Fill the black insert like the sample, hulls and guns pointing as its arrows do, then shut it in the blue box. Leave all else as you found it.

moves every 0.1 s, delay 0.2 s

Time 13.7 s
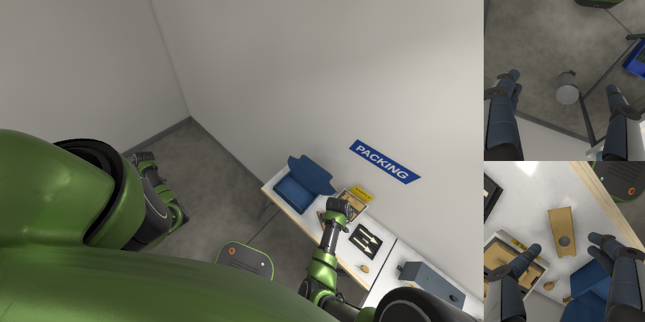C557 R617723302500600500400500493072t500455646i512544647m488544647e557656227 L378715340500600500465500406126t500575645i512426647m488426647e436652288

hold
hold
hold
hold
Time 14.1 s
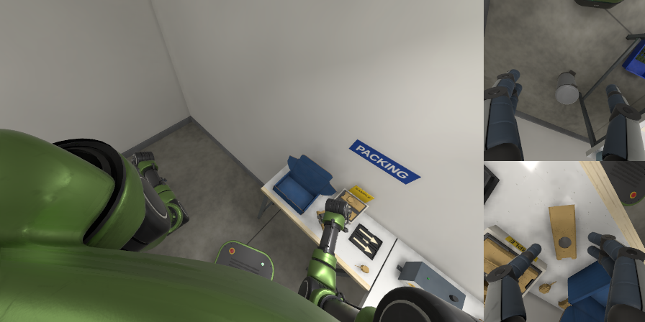C557 R617725303500600500401500489072t500455646i512544647m488544647e557656227 L378715340500600500465500406126t500575645i512426647m488426647e436652288

R501499498
R501499498
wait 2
R500509499t500504500i500496500m500496500
R500519500i500495500m500495500
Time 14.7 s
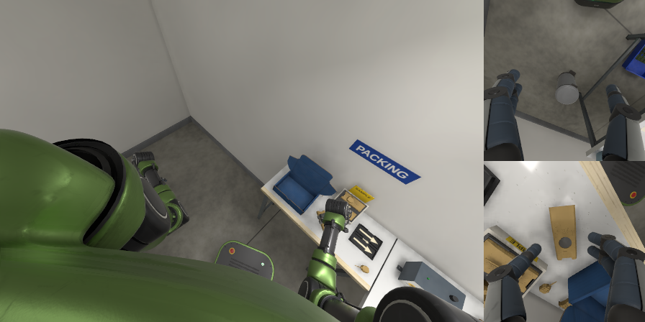C557 R617725303500600500401500489072t500455646i512544647m488544647e557656227 L378715340500600500465500406126t500575645i512426647m488426647e436652288

R500523500t500505500
R500521500t500505500i500495500m500495500
R501518500t500505500i500495500m500495500
R500516499t500505500i500495500m500495500
